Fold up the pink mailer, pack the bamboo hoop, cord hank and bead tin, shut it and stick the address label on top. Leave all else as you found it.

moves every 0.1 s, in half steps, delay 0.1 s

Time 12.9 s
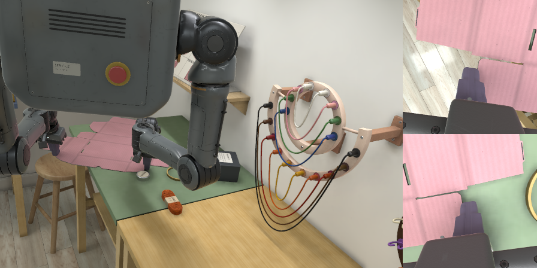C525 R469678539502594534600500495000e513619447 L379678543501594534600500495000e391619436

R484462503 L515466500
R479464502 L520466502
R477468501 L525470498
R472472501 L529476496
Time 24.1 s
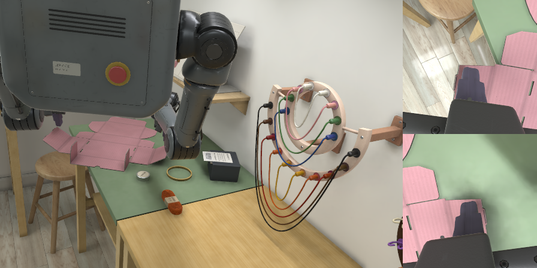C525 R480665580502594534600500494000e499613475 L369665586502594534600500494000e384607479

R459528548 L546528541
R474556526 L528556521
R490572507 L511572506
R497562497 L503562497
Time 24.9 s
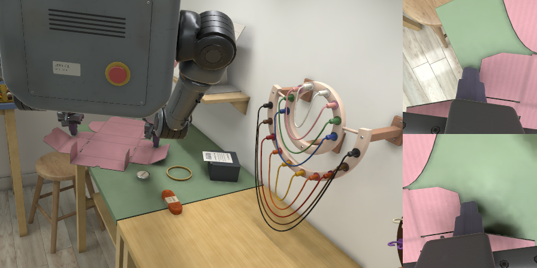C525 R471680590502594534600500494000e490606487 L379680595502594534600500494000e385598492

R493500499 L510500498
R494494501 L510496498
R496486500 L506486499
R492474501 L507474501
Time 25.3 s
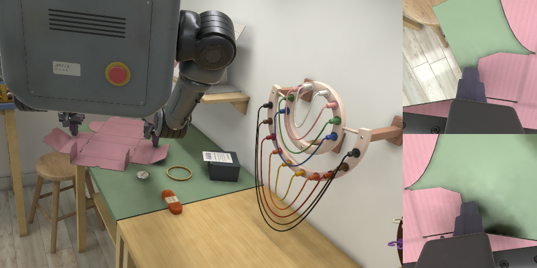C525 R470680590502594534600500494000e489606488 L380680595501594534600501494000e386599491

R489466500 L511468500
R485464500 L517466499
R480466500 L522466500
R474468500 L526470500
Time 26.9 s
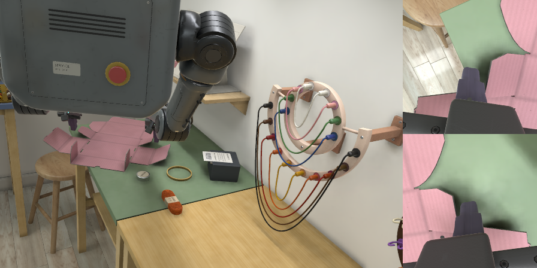C525 R471674590502594534600500494000e491607486 L378674595502594534600500494000e386600489

hold
hold
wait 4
R496512500 L506512499
R490520498 L517520499
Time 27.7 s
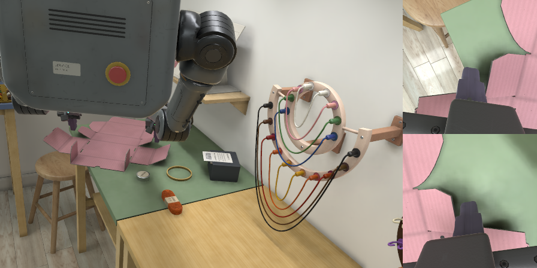C525 R471674590502594534600500494000e491607486 L378674595502594534600500494000e385600489

R477498497 L530498498
R463468500 L539470499
R456456504 L544458496
R451460503500500500500 L550462496
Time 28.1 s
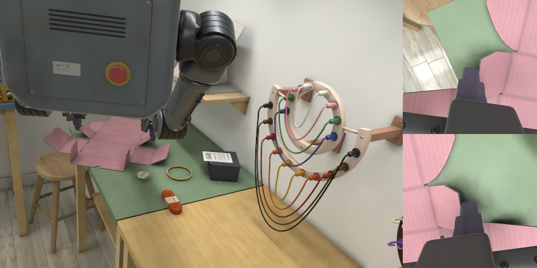C525 R466671590502594534600500494000e489606487 L385671595501594534600500495000e388601488

R446474501 L557474495
R442484503 L559486496
R441502504 L559504496
R442520503 L555522496
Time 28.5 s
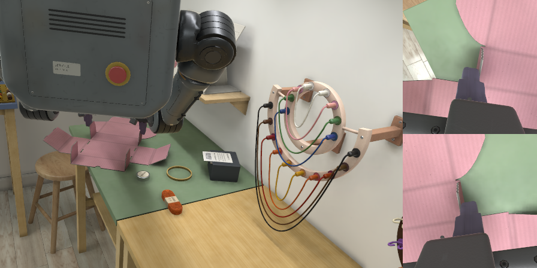C525 R454666591502594534600500494000e484603490 L397666594502594534600500494000e392602486

R452536501e481476521 L546536496
R466546502e492478523 L535546496
R481546502e492480523 L523546497
R489540500 L513538499
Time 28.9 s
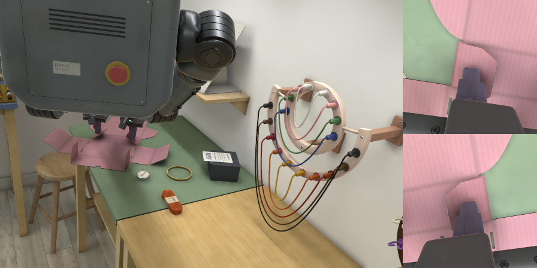C525 R444674592502594534600500494000e480597495 L406675594502594534600500494000e396601488

R495524498 L504522500
L502508499
hold
R499504498
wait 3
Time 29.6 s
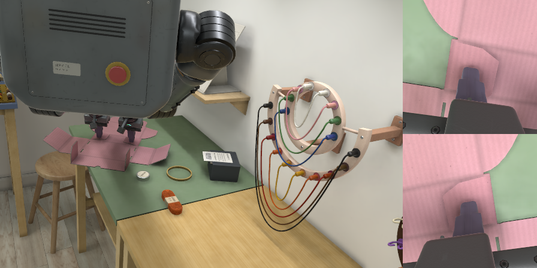C525 R443678592502594534600500494000e478594498 L407678594502594534600500494000e397599489

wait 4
R501498497 L499498498
R504466498 L496466500
R513428499 L489430500
R528414499 L475416502
R538424497 L462424503
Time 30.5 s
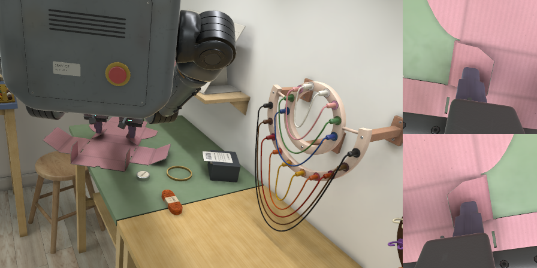C525 R444670592502594534600500494000e480598494 L406671594502594534600500494000e397602487

R527456497 L472456501
L489486500
hold
hold
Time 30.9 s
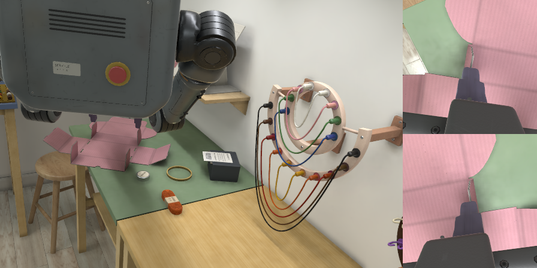C525 R450660591502594534600500494000e485602492 L401660594502594534600500494000e394603485

hold
hold
hold
R500500485498488496540 L506502493499514503540
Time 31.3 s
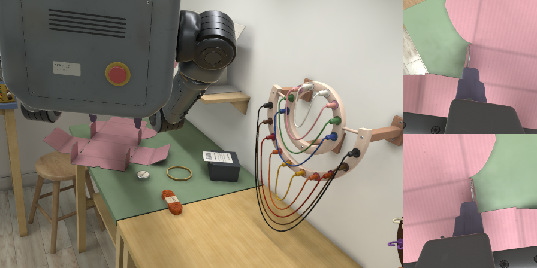C525 R450660591502594534600500494000e485602492 L401660594502594534600500494000e394603485

R500498470497474493540 L513502484496528506540
R499500452496462491540 L519504472492540508540
R497502442495452489540 L522506469491548508540
R498502438495448487540 L521506467489552511540
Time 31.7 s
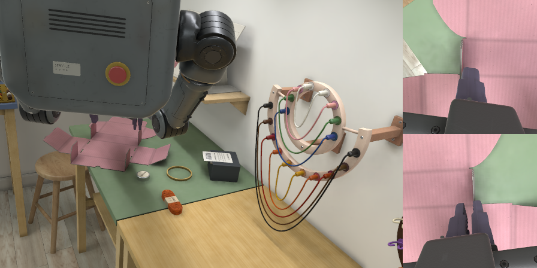C525 R450660585500594533599496512018e489606487 L404660591504595530597503475000e394604484

R498500438495448487540 L523504468489554511540
R498500440495448487531 L523502468491552510540
R498500438495448487500 L521504467491552510536
R499500437493448488500 L520506465489554511500
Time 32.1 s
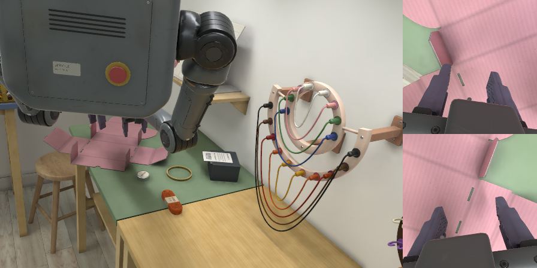C525 R449660571497596529586487550075e497612479 L409661584507598521579508439058e393605482

R499500437493448488500 L521504467489554511500
R498500440495448487500 L522504469489552511500
R498500438495448487500 L522504469489552511500
R499500437495448487500 L521504467489552509500
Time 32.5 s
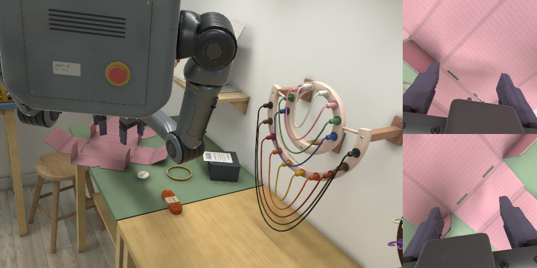C525 R448659557497597523557483580077e502615471 L413662576504599511547508412080e393605482

R499500437493450488500 L521502467489552509500
R499500437493450488500 L519502468489552511500
R500504444495452489500 L518508471491548510500
R500522465497470493500 L510532483494530507500
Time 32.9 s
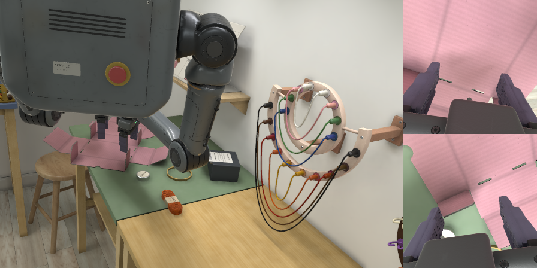C525 R448659543498598517520483597077e506617463 L417663569499600502507502400080e395605482

R500542489 L504556494
R498550501 L498564501
R499546503 L498562501
R502530499 L500548500e499498503
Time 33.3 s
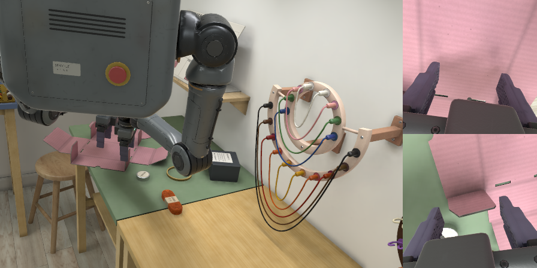C525 R448667539499599516506484599077e507618461 L419673567496600500494500400080e393604484

L500530500e502500499
L502520499e499498503
L499518498
L499520498
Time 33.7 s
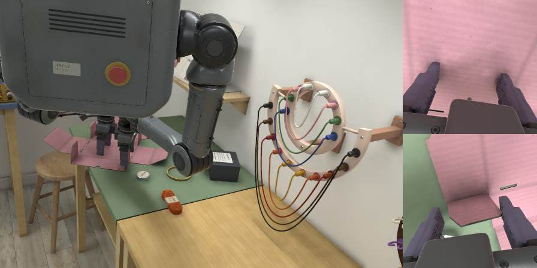C525 R448671539499599516506484599077e508618461 L419680566496600500494500400079e392603485

hold
hold
R502500510
R502496521
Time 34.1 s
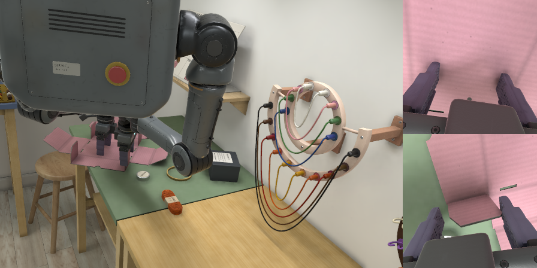C525 R448671539499599516506484599077e508618461 L419680567497600500494500400079e393603485

R503482527498500501500
R504470529496500500500
R503466533496500500500
R501468539496500500500
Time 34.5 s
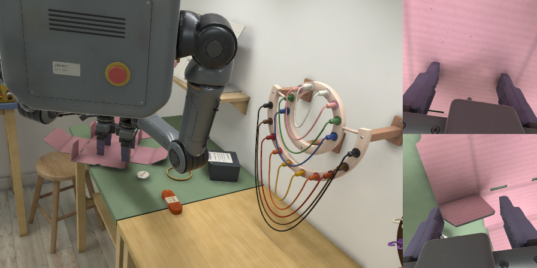C525 R449668543499599514506486599078e504617464 L419680567497600500494500400080e393603485

R503474542496500500500
R503480547496500502500
R504488550498500501500
R504496550497500499500
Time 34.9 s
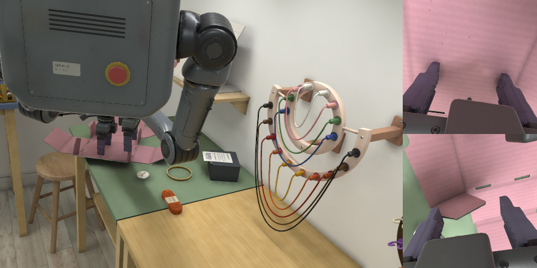C525 R449662552499600509506491599078e497615470 L419680567497600500494500400080e393603486

R506504550497500499500
R505512548498502501500
R506522545498502501500
R506528539498500501500
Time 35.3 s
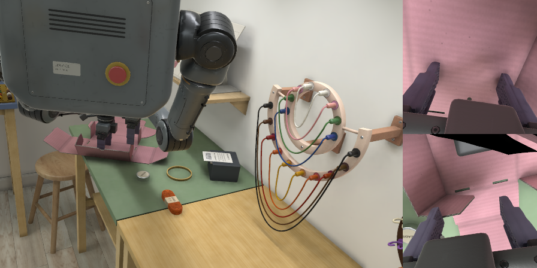C525 R449660563498600505506495600078e493610480 L419680567497600500494500400080e393603486

R506526524
R505522511
hold
hold
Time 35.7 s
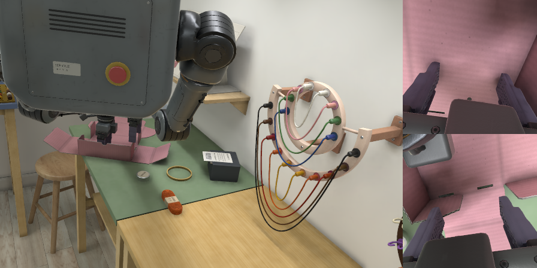C525 R450663570498600503506497600077e491607487 L419680567497600500494500400080e393603486

hold
R500512500501496497500 L499496492504500500460
R497512508501494497500 L499470492511500500460
R497508503 L498432496516498502460
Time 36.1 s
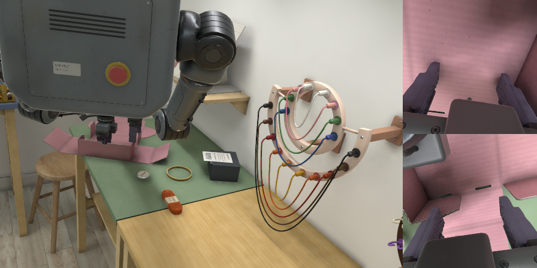C525 R450663571498600503505497600077e491606488 L419680567497600501495501400080e392604484

L498410496518498501500
L500416478517498499460
L498434455513498499470
L496468430504498500500
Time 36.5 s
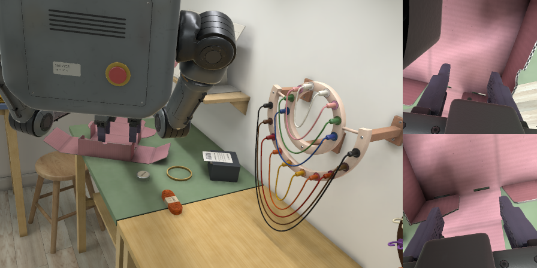C525 R449664571499600503503497600077e490605489 L419663565497599514496514401045e390610473

L497502421498498501500
L497542447489500500500
R500506500 L497570484481500502500
L500580504478500500500
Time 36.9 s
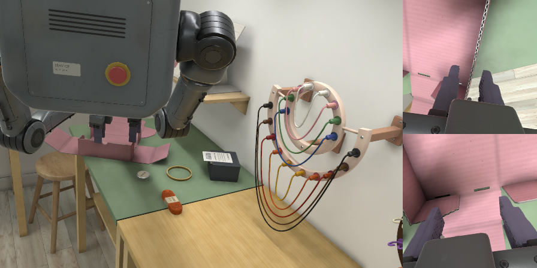C525 R449663571499600503503497600077e490605489 L418663551497599513496513401030e390615461

L501576502480500500500
L499546498489500500500
L499514498
hold
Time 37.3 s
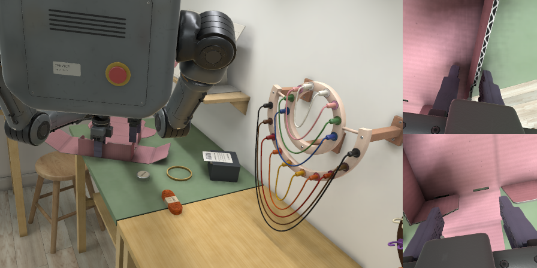C525 R449664572499600503504497600077e490605489 L418678551497600500497500400030e391613468

hold
L500500500498500501470
hold
hold
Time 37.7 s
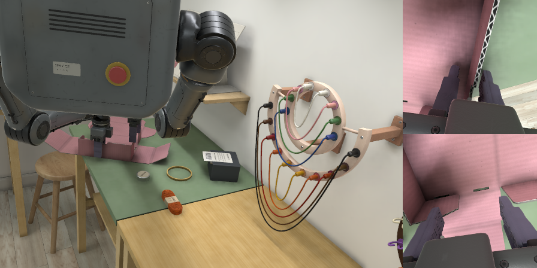C525 R449664572499600503503497600077e490605489 L418678551496600500496500400030e391613468

hold
hold
hold
hold
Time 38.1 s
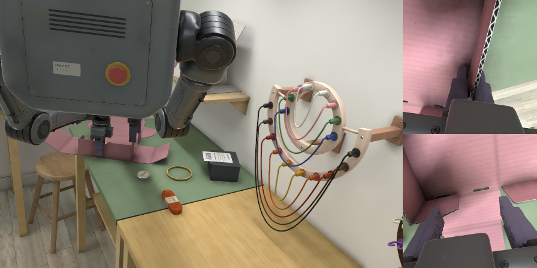C525 R449664572499600503503497600077e490605489 L418678551496600500497500400008e391613469

hold
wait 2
R501482502 L500500500502500499500
R501464513504500500500
R503474553513500501500
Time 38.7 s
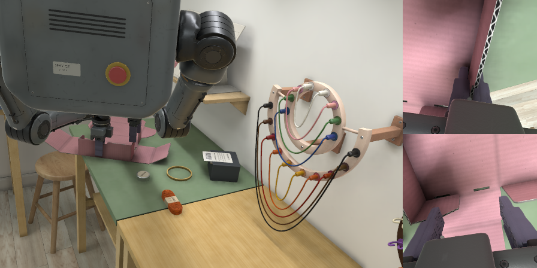C525 R450662572499600503504497600077e490605489 L418678551496600500497500400007e391613468

R506498591522500500500
R507516603523500499500
R507532593522500500500
R505562557513500501500 L499502498
